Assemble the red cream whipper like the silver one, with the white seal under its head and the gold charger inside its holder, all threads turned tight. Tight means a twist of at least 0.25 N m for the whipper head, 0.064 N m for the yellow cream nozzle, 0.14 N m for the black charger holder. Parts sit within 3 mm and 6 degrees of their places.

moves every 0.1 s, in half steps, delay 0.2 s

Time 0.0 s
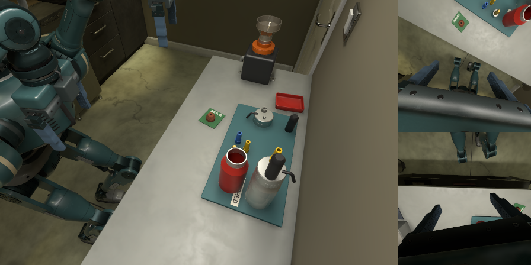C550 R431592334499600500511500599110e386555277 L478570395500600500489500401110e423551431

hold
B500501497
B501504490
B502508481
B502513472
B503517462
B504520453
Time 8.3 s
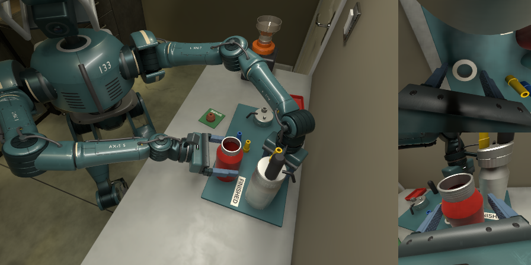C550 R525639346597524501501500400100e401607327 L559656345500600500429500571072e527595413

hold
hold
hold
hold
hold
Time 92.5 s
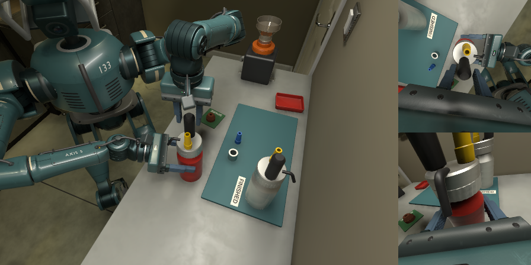C550 R496641347597524501501500400074e377610314 L492606352500600500402500518039e521577416

hold
hold
hold
R500506500498500501526 L500490500
L500476500
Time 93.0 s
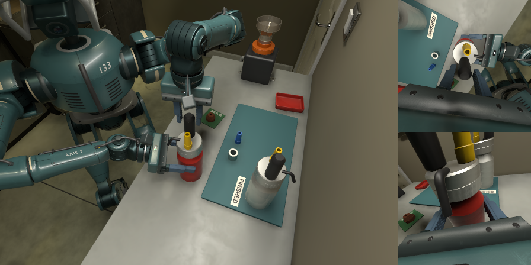C550 R496641347597524501501500400074e377610314 L492606352500600500402500518039e521577416

L500462500
L500452500
L500448500
R498498501 L500448500
R483494502 L498460501e481472499
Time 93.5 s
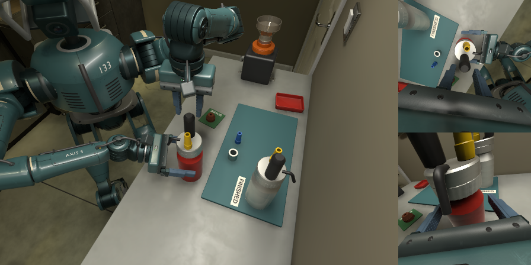C550 R496642347597524501501500400100e377610314 L492596352500600500402500518039e518574415

R462490500 L500472500e483472507
R432484500 L500484500
R412480502
R424482502
R451488501 L500500500
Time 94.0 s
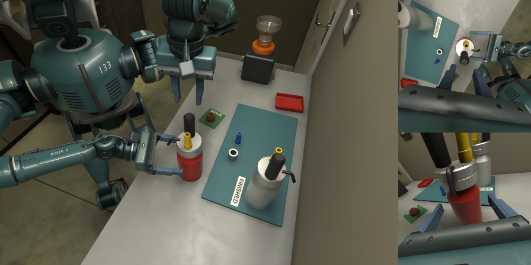C550 R482638347597524501501500400100e364607311 L492588352500600500402500518039e514568415

R477494499
R493498499
hold
hold
hold
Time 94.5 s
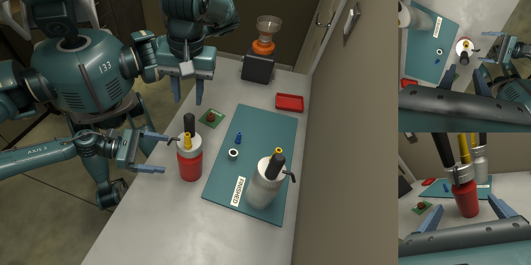C550 R475637347597524501501500400100e358605310 L492588352500600500402500518039e514568415

hold
hold
hold
hold
hold
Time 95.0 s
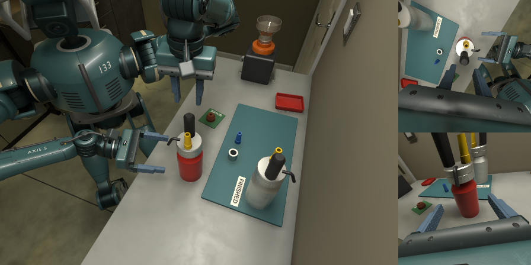C550 R475637347597524501501500400100e358605310 L492588352500600500402500518039e514568415

hold
hold
hold
hold
hold
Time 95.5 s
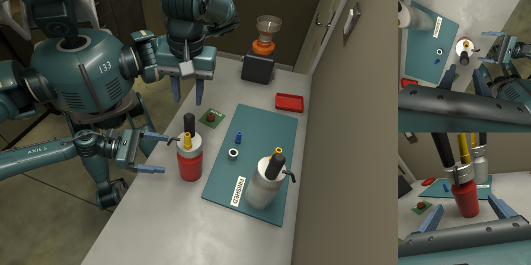C550 R475637347597524501501500400100e358605310 L492588352500600500402500518039e514568415

done
